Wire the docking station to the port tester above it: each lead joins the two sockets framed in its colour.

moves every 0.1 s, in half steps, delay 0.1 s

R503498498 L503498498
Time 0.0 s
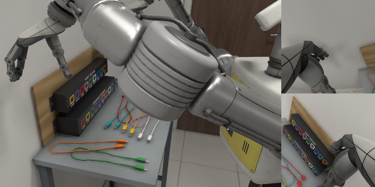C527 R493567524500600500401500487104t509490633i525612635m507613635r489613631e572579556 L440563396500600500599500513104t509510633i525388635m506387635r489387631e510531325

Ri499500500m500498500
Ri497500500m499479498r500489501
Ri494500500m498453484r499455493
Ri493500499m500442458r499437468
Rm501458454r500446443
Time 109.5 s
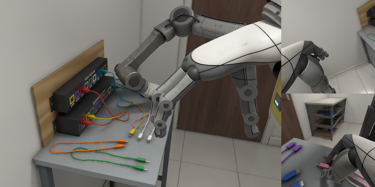C527 R524642510507582557599500488011t515532634i516570636m507547580r489543571e548552520 L524548322500600500600500491104t509510633i525388635m506387635r489387631e609531266

hold
hold
Ri500497500
Rt501504501i501494500
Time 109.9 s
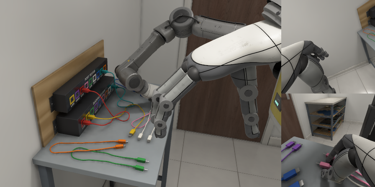C527 R524643511507582557599500488011t515532634i516570636m507547580r489543571e548552520 L524548322500600500600500491104t509510633i525388635m506387635r489387631e609531266

Ri501493500
Rt501505500i501493500
Rt501506500i501493500
Rt501506500i501493500
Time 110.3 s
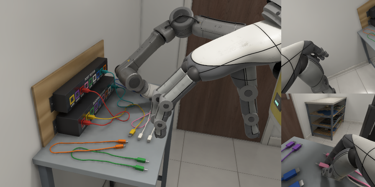C527 R524643511507582557599500488003t516535635i517563636m507547580r489543571e548552520 L524548322500600500600500491104t509510633i525388635m506387635r489387631e609531266

Rt501505498i501494498
R504502502t502516494i503484493m500500497r500500498
Rt503526489i505475487r500500497
Rt503527489i504475488m500500496r500500497
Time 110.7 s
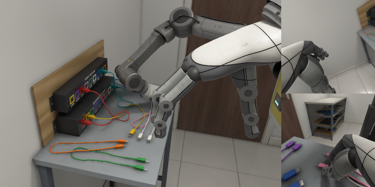C527 R524643511507582557599500488000t516537634i518560636m507547579r489543570e548552520 L524548322500600500600500491104t509510633i525388635m506387635r489387631e609531266

Rt503528488i505473487m500500497r500500497
R502494499t503528488m500500497r500500497
R501486497t502524491i504476489m500500497r500500497
R499474491t501516495i503484494m500500497r500500497
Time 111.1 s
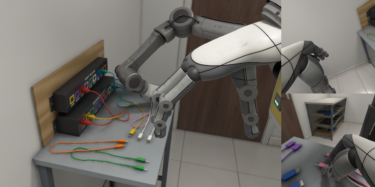C527 R524643510507582557599500488000t517538634i517560636m507547575r489543566e548552520 L524548322500600500600500491104t509510633i525388635m506387635r489387631e609531266

R501468486t501512496i502487495m500500497r500501497
R501468486t501512496m500500497r500501497
R500474488t501512496m500500497
R501486495t501513496m500500497r500501498
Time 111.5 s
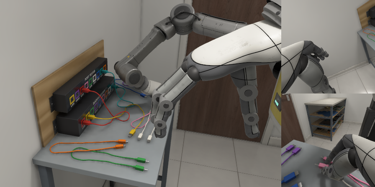C527 R524637508507582557599500488000t516537634i518560636m507548571r489544562e548549519 L524548322500600500600500491104t509510633i525388635m506387635r489387631e609531266

hold
Rt501513496m500501498r500501499
Rt501513496r500502499
R503498501t501513496
R506494499500496500500t501513496
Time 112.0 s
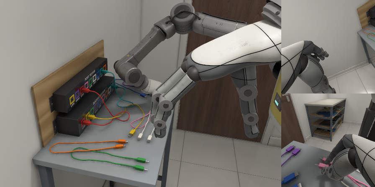C527 R524636507507582557599500488001t516537634i517560636m507549568r489546560e548548519 L524548322500600500600500491104t509510633i525388635m506387635r489387631e609531266

R510488494500492500500t501513496
R518478487500482500500t501513496
R524470482499476498500t501513496
R522462478499468498500t501513496
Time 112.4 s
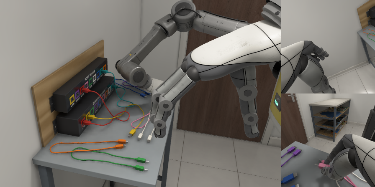C527 R526633505502582558600500497001t516537634i517560636m507549568r489547560e549546519 L524548322500600500600500491104t509510633i525388635m506387635r489387631e609531266

R512460477499464498500t501515496i502486495
R491462480500462500500t501513496i502488495
R470468485500462500500t501514496
R455476489501462497500t501513496i502487495
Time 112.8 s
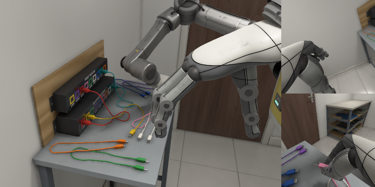C527 R526625500487582556597500523001t516537634i517560635m507549568r489547560e549538517 L524548322500600500600500491104t509510633i525388635m506387635r489387631e609531266

R446482494501462497500t501513496
R443486493500462500500t501515495i502486495e489484465
R441488494501462502500t502517494i503483493
R440492493500460500500t502520493i504480492
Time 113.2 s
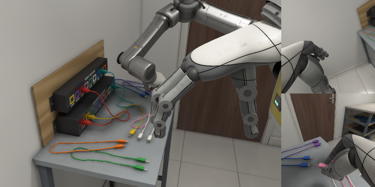C527 R513622498474582550588499548001t516537634i517560636m507549568r489547560e548534511 L524548322500600500600500491104t509510633i525388635m506387635r489387631e609531266

R439496494500460500500t502522491i504477490
R439498494500460500500t502525490i503475488
R439502494501460502500t503527488i500473486
R441506494501460502500t503527489
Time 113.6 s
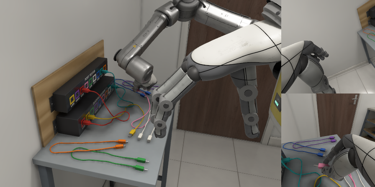C527 R500621496462582542571498570000t517538634i519560636m507549568r489547560e546532506 L524548322500600500600500491104t509510633i525388635m506387635r489387631e609531266

R442512496500460500500t503527489
R446520499500462500500t504527489
R450526505501462502500t504528489i505473487
R454532512501464502500t504528489
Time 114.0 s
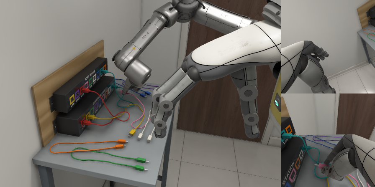C527 R487625495452582530549497587000t516538634i518559635m507549568r489547560e545533503 L524548322500600500600500491104t509510633i525388635m506387635r489387631e609531266

R459534517498466501500t504528488
R464532518498474501500t503527489
R469528518498482501500t503527489
R476522514500490500500t503527489
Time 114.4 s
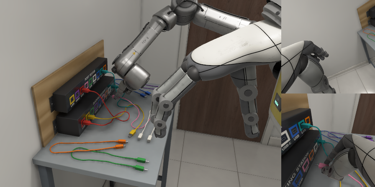C527 R478631497447582519530497595000t516538634i517560635m507549568r489547560e545536505 L524548322500600500600500491104t509510633i525388635m506387635r489387631e609531266

R480514509t503527489
R488506507t503524490i505476489
R493504504t502516495i503484494
R498500504499500503500t501512496i502487495
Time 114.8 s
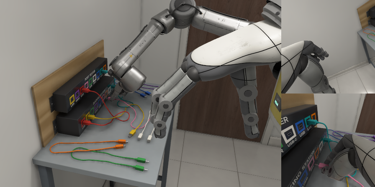C527 R474634499447583518527496596000t516538634i517560636m507549568r489547560e544539505 L524548322500600500600500491104t509510633i525388635m506387635r489387631e609531266

Rt501512496
Rt502512496
Ri502487495
hold
R499498503
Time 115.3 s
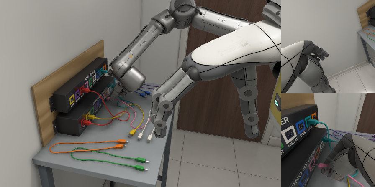C527 R473634499446582518527497596001t516537634i517560636m507549568r489547560e544540505 L524548322500600500600500491104t509510633i525388635m506387635r489387631e609531266

R496498505
R493498504
R491498505
R491498505
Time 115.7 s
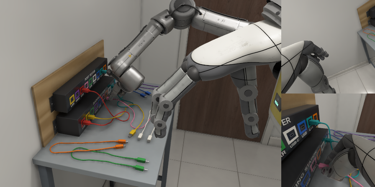C527 R472634499446582518527497596001t516537634i517560636m507549568r489547560e543540505 L524548322500600500600500491104t509510633i525388635m506387635r489387631e609531266

R493500504
R497500502
hold
Rt502516495i503484494
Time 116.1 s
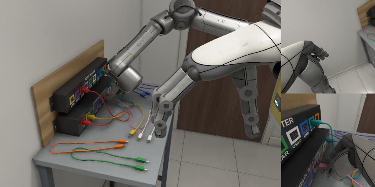C527 R470634500446582518527497596001t516537634i517560636m507549568r489547560e543541504 L524548322500600500600500491104t509510633i525388635m506387635r489387631e609531266

Rt502519494i503482493
Rt503525491i505476489
Rt504535483i507465480m500500501r500499501
R499498503t506540479i509461476
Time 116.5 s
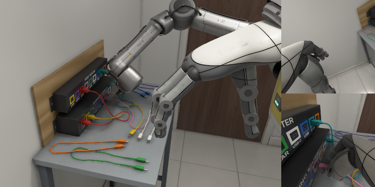C527 R470634500446582518527497596000t516538634i517560636m507549568r489547560e543541504 L524548322500600500600500491104t509510633i525388635m506387635r489387631e609531266

R491500505t506540479
R482502505t505539480i509461476r500500499
R484502504t505539480m500500499
R488500502t505538479i509460475
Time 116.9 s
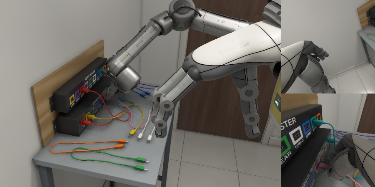C527 R469634500446582518527497596000t517539634i517560636m507549568r489546560e543542504 L524548322500600500600500491104t509510633i525388635m506387635r489387631e609531266

R489504504t505538479
R490504506t505538480
R492502507501498502500t505538480
R491500508t505538480
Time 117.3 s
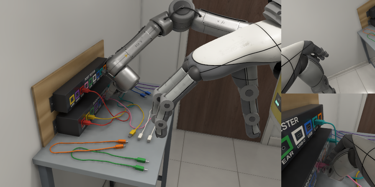C527 R468635500446582518527497596000t517539633i517560636m507549568r489546560e542542504 L524548322500600500600500491104t509510633i525388635m506387635r489387631e609531266

R488500507t505538480
R485500506t505538480
Rt505538480
Rt505538480
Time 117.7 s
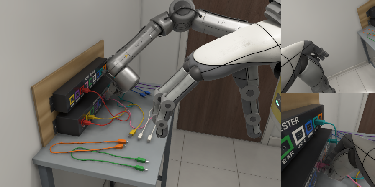C527 R468635500446582518526496596000t517539633i517560636m507549568r489546560e542543503 L524548322500600500600500491104t509510633i525388635m506387635r489387631e608531266

Rt505538480
Rt505538480
R488500507t505538480
R499500503500500500500t505538480
R512500500t505538480e501492497
R511500499t505538480e500492496
Rt505538480
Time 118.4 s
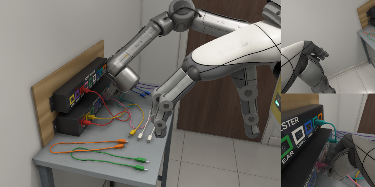C527 R468635500446582518526496596000t517539633i517560636m507549568r489546560e542542503 L524548322500600500600500491104t509510633i525388635m506387635r489387631e608531266

R509498500t505538480
Rt505538480
Rt503530486i506468483
R503498501t501511497i502489496
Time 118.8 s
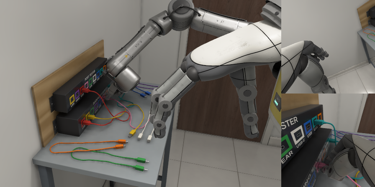C527 R468635500446582518526496596000t517539633i517560636m507549568r489546560e542541503 L524548322500600500600500491104t509510633i525388635m506387635r489387631e609531266

R501498502t500499500i500501500
R506494499
R514488497i499500500
R522478494t500500499i500500499
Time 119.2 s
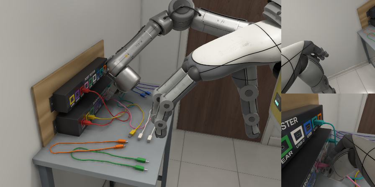C527 R469634500446582518526496596003t516537634i517563636m507549568r489546560e542541503 L524548322500600500600500491104t509510633i525388635m506387635r489387631e609531266

R526472492498496501500t500504499i501492497m500498512r500497511
R531468485498490501500t501515496i503483494m500498510r500498509
R535470480499482498500t502523492i504476490m500500504r500499504
R539472471499474498500t499495502i499506502m500501504r500500504
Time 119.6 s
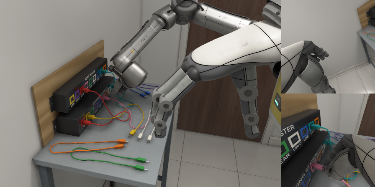C527 R474629497445582515521497598000t517543632i519554633m507546577r489544568e545535505 L524548322500600500600500491104t509510633i525388635m506387635r489387631e609531266

R540478465500468500500t499496502i498506502
R543482462498466501500t500503499i500498499m500500504r500500503
R543484462498464501500t502521492i504480491m500500498r500500498
R544486461499462498500t500500501i500501500m499500500r499500500
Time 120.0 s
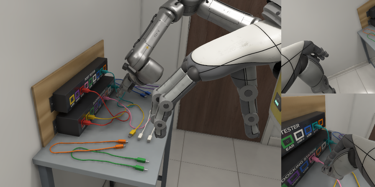C527 R482624489443582501499497600000t517542633i518556634m507547580r489544571e549527509 L524548322500600500600500491104t509510633i525388635m506387635r489387631e609531266

R544486461499462498500t500502500i500500501m500500497r500500497
R543486459498462501500t500499500i500502501m500500497e519472510
R542488460498462501500t500499500i500503501m500500502r500500502
R542492460500462500500i499503501r500500503
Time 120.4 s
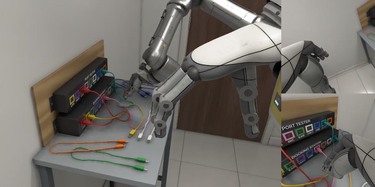C527 R491622480445582485472498596000t517542633i518557635m507547576r489544568e554521512 L524548322500600500600500491104t509510633i525388635m506387635r489387631e609531266

R543496462499462498500t500499501
R542500460497462499500
R542506460497462499500
R537512460498462501500
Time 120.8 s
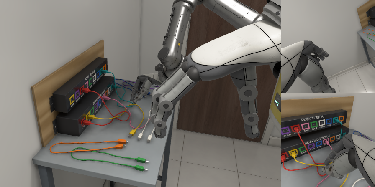C527 R499621470451582471447498585000t517541634i517560636m507547580r489544571e557518515 L524548322500600500600500491104t509510633i525388635m506387635r489387631e609531266

R535516461498462501500e501506506
R529518463499462498500
R525518463499462498500
R523518464497462499500e503524526
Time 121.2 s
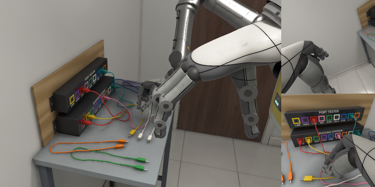C527 R506625461461582458426499567000t517541634i517560636m507547580r489544571e558518516 L524548322500600500600500491104t509510633i525388635m506387635r489387631e609531266

R521518465497462499500e505534536
R522520466498462501500e505540541
R525520467498464501500e504542539
R530518471500472500500e505546536
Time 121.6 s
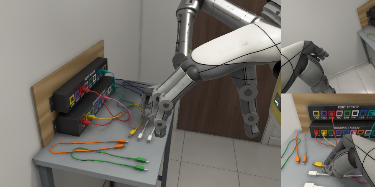C527 R511629453474582449411499545000t517541634i517560636m507547580r489544571e559524522 L524548322500600500600500491104t509510633i525388635m506387635r489387631e609531266

R532516475499480498500e503544529
R524522486497488499500
R512526493
R492530502498498501500e492540509
